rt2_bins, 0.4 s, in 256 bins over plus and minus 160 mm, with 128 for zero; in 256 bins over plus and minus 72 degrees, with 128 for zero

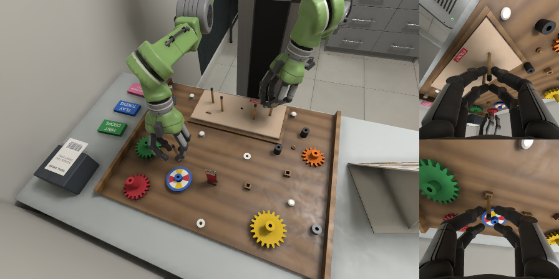R 618 -124 88, 25 7 -97, -26 96 0, 17, tips 18 -17 147, 18 17 146, -18 17 147, -18 -17 146. L 372 95 107, 25 -24 -94, 71 71 0, 4, tips 18 10 147, 18 -10 147, -18 -7 146, -18 7 146. Base. Camera 838 122 596, -48 -26 -84, -35 93 -9

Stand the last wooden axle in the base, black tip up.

0 128 128 128 128 128 128 239 128 133 128 128 124 128 128 124 128 128 132 128 128 128 119 128 128 128 255 128 128 128 128 128 128 128 128 128 128 128 128 128 128 128
